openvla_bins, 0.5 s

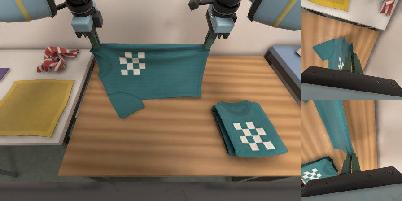R 204 -201 527, -1 44 90, 0 -90 44, 4. L -196 -204 530, -1 45 89, 0 -89 45, 5. Base. Head 0 54. Camera 512, 0 -59 -81

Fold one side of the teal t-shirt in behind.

128 95 100 146 128 128 15 128 95 100 145 128 128 16 128 128 128 128 128
